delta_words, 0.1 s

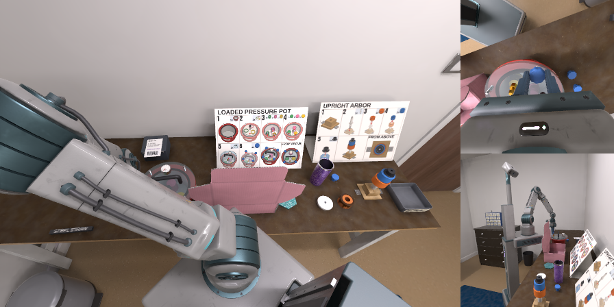R -306 666 331, 0 100 0, -98 0 18, 31. Base. Head -47 50. Camera 821, 1 77 64, 100 -1 0

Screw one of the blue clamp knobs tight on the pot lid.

R right 1 down 2 cw 29 close 31 B500500500
